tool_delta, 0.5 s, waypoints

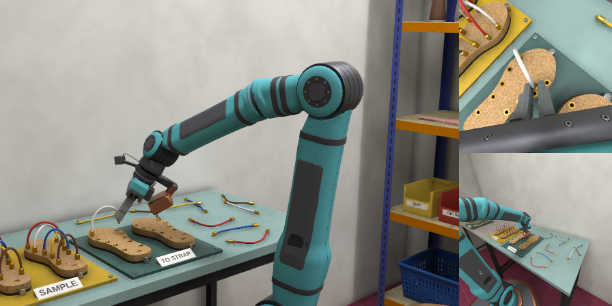R -303 541 1672, -53 85 -5, -9 0 100, 10. Camera 627, 0 21 98, 100 -1 0

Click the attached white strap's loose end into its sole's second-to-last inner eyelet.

R483490506487508520491
